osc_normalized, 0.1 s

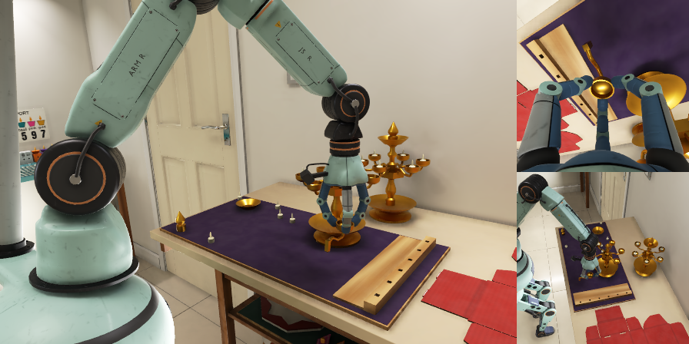R 354 -284 117, 0 0 -100, 86 51 0, 31, tips 0 -25 145, 20 11 145, -21 12 146. Base. Camera -299 -571 418, 76 60 -25, 60 -79 -6

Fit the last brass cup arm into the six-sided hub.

[0.026, 0.007, 0.085, 0.006, 0.021, -0.174, 0.77, 0.000, 0.000, 0.000, 0.000, 0.000, 0.000, 0.000, 0.000, 0.000, 0.000, 0.000, 0.000]
